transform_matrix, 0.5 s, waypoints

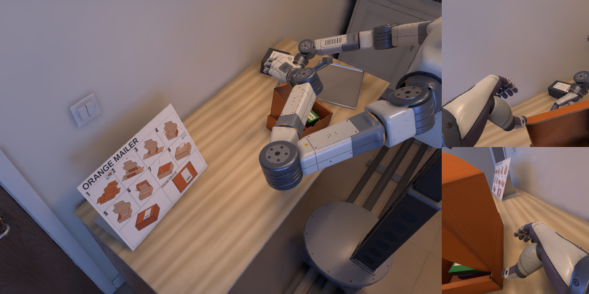R 527 -87 59, -55 48 -69, 63 78 4, 81, tips 15 -1 125, 21 94 126, 4 95 126, -12 96 122, -27 96 107. L 504 84 305, 32 -45 -83, -91 11 -41, 59, tips 15 -10 124, 21 -84 125, 4 -84 125, -13 -84 121, -28 -86 109. Base. Camera 52 971 1103, 40 -48 -78, -77 -64 0
right matrix: -0.551 0.629 -0.549 0.527 0.410 0.777 0.478 -0.087 0.727 0.038 -0.686 0.059; gripper: 0.081; thumb: 0.015 -0.001 0.125; index: 0.021 0.094 0.126; middle: 0.004 0.095 0.126; ring: -0.012 0.096 0.122; little: -0.027 0.096 0.107
left matrix: -0.275 -0.907 0.320 0.504 -0.885 0.108 -0.453 0.084 0.376 -0.408 -0.832 0.305; gripper: 0.059; thumb: 0.015 -0.010 0.124; index: 0.021 -0.084 0.125; middle: 0.004 -0.084 0.125; ring: -0.013 -0.084 0.121; little: -0.028 -0.086 0.109
base: 0.000 0.000 0.000

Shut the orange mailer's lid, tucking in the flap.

right matrix: -0.551 0.629 -0.549 0.527 0.410 0.776 0.479 -0.088 0.727 0.039 -0.685 0.059
left matrix: -0.194 -0.842 0.504 0.526 -0.977 0.121 -0.175 -0.043 0.086 -0.526 -0.846 0.300; index: 0.021 -0.083 0.125; little: -0.027 -0.086 0.109
